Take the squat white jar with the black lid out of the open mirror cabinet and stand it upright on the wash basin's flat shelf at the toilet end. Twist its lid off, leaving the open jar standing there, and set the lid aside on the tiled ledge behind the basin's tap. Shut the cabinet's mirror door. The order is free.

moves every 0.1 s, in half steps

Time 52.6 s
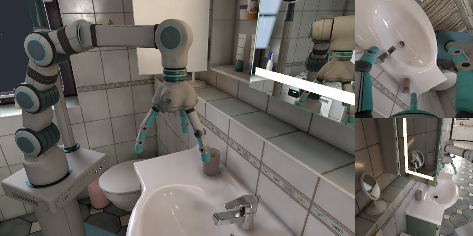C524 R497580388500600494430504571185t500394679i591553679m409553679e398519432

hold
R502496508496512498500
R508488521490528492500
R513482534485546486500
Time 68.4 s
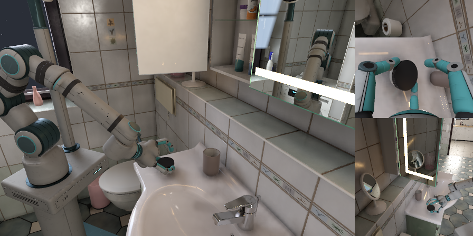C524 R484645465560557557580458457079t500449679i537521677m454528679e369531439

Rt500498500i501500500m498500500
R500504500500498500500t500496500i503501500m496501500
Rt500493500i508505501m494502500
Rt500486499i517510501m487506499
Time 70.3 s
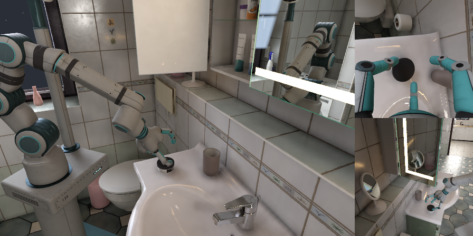C524 R483636464543580542589470466091t500446679i549528679m452527679e365522440

R503488501470502532500t500505500i494497499m507496499
R504494502466502534500t500501500i499500500m502499500
R504502502461500540500t500505499i493496499m507496499
R504514502457500542500t500499500i500500501m498501500
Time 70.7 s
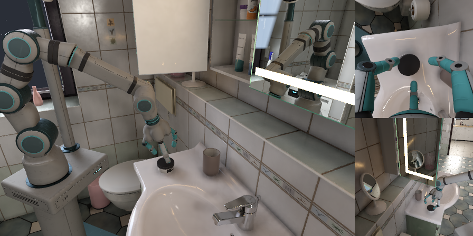C524 R483636463518597519595488471083t500448679i545526678m457525679e373519443

R505530501459500541500i501500500
R504540502468500533500
R501542502482500517500
R501532502t500510500i491495500m508495500
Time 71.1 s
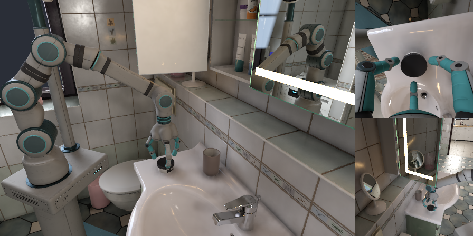C524 R483645463499600500596501472087t500447679i547526679m454526679e390523449

R500516500t500512500i490494500m510494500
R500504500t500512500i490494500m510494500
Rt500501500i499500500m501500500
Rt500504498i495498498m505498498
hold
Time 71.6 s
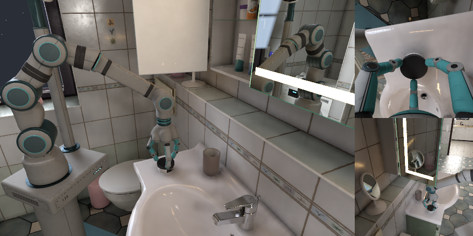C524 R483646463499600500596501472067t500457678i538522678m462522678e391523450

Rt500507498i493496498m508496498
Ri494496499
Rt500505500i494497499m507496499
Rt500504499i494497498m507496498
Ri493496498m509496498
R497496499t500505498i492495497m510495497
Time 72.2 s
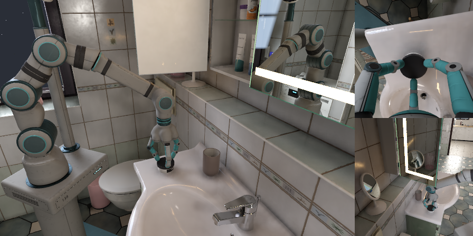C524 R483645463500600500596500473060t500462678i535520678m464520678e390523450

R499478498t500506498i490495497m511494496
R514460485t500507498i489495496m511494496
R540458458t500508497i488494496m512493495
R559466435t500509497i487494495m514493495
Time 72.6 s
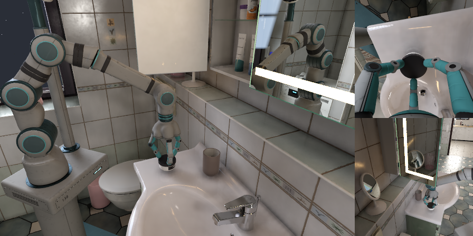C524 R485640460500600500596500473060t500461678i535519678m464520678e391523448

R569472424t500510496i486493494m515492494
R570478422497500499500t500511496i485492494m516492494
R573482422494496494500t500512496i484492494m517491493
R572486425488492491500i483491493m518490492
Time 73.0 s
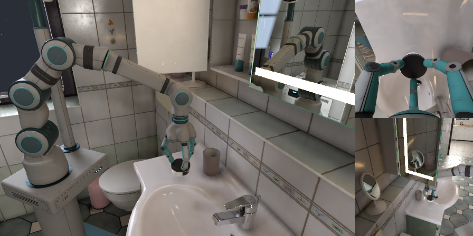C524 R502634441501600499596499474060t500462678i535519678m464520678e402526446

R572492430481488488500t500513495i482491492m519490492
R570498438476484484500t500514495i481490492
R566504447474482480500t500515494i480489491m521489491
R560506453473480479500t500516494i479489491m522488490
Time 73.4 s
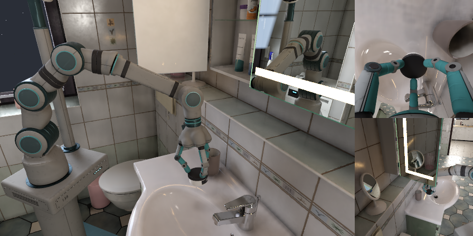C524 R518634427512598484598486486060t500462678i535519678m464520678e409530445

R558506452472480480500i478488490m523488490
R560506453472480480500t500517493i477488489m524487489
R567512456475482482500
R572516460482486485500t500519492i475487488m526486487
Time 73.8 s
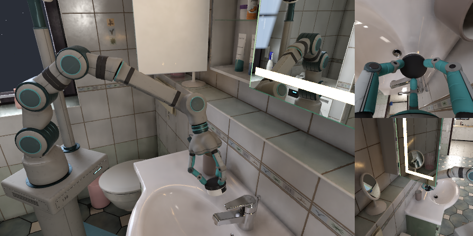C524 R533635415527591469596472504060t500462678i535519678m464520678e412533444

R571518467489492490500t500520492i474486487m527485487
R565518476494496494500
R554516482
R538512489498498497500
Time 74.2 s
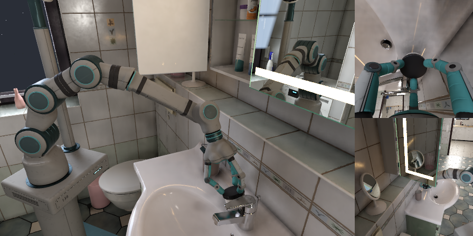C524 R547639409532588465595469509060t500462678i535519678m464520678e423541443

R519504496
R505498501
hold
hold
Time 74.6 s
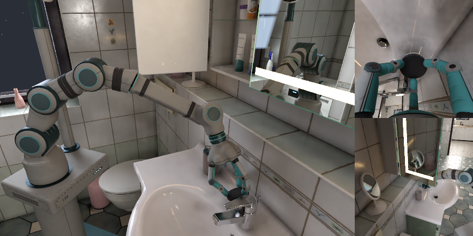C524 R549640408533588465594468510060t500462678i535519678m464520678e424543443

hold
R510506494
R521512488501500497500
R520514486
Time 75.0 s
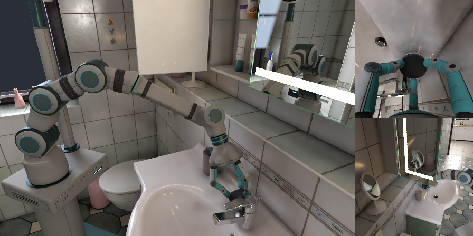C524 R551642407534587465594468510060t500462678i535519678m464520678e426545443

R516510488
R510514489
R505518492
R501526495
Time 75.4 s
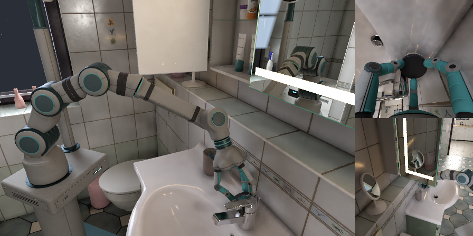C524 R554643405534587465594467510060t500462678i534520678m464520679e429547442

R500534493
R499542491
R501550490499498503500
R498552489496490505500
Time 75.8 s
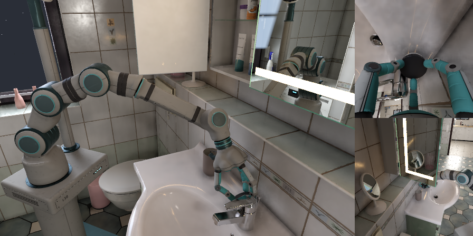C524 R555643405535587466594467510060t500462677i534520677m463519679e429548442

R498552489491482508500
R498550489490476511500
R499550487489474513500
R499548487488474512500
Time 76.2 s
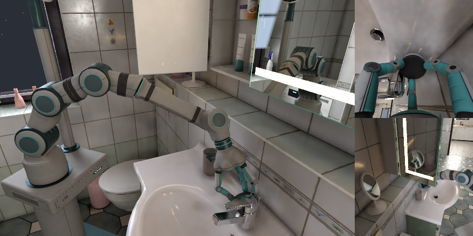C524 R555644405535587466593473526061t500462677i529523676m459516679e429547442

R499546487488474512500i480482490
R499546487488472512500
R499546487487472513500
R499546487488472514500
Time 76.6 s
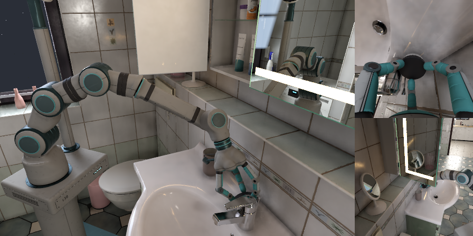C524 R555644405535587466588482543061t500461677i529523675m458515679e429547442

R499546487488472514500
R499546487487472513500
R499546487488472514500
R499546487488472514500
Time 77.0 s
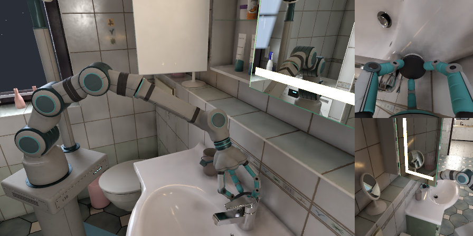C524 R555644405535587466579492560061t500461678i530522675m459515679e429547442

R499546487488474514500
R499546487489474513500
R499546487488476512500
R500546488492486510500
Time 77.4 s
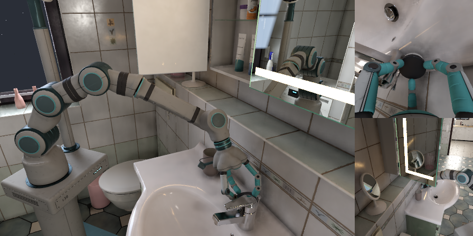C524 R555644405536587466567502574061t500460678i531520675m460515678e429546442

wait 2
R498538489
R498530492
R497518495
R494506497
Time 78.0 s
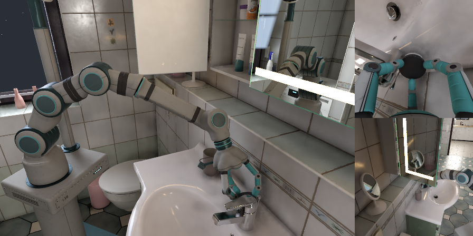C524 R555644405535587466565503576060t500460678i532520675m461516678e429546442

R487494505
R476484514
R462472522
R446462527
